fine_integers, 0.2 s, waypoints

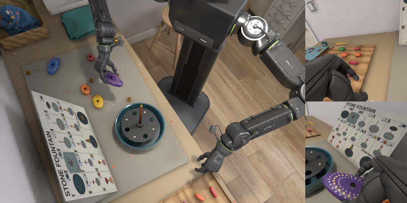R 449 -210 162, 2 49 -87, 100 -5 -1, 33, tips 13 8 105, 13 70 105, 6 38 53, -8 35 47, -18 35 43. L 551 303 123, 17 -39 -90, -96 -26 -8, 15, tips 13 -20 104, 13 -59 105, 6 -37 62, -8 -33 55, -18 -33 50. Base. Camera 884 227 1068, -43 -21 -88, -55 83 7
44902,-20975,16191,-19861,-18827,-5165,3329,1299,797,10475,1296,7019,10527,561,3754,5259,-822,3530,4730,-1827,3498,4278,55097,30304,12317,22667,-17740,5740,1538,1297,-1992,10427,1252,-5897,10536,551,-3683,6187,-839,-3348,5532,-1813,-3287,5020,0,0,0

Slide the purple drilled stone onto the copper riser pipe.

47029,-14605,21528,-16304,-21453,-4335,1771,1505,3011,10167,1458,4832,10175,561,3756,5251,-828,3544,4710,-1774,3425,4336,55095,30323,12314,22664,-17743,5743,1516,1310,-1988,10428,1238,-5887,10535,546,-3661,6179,-843,-3343,5466,-1810,-3291,4966,0,-5,1
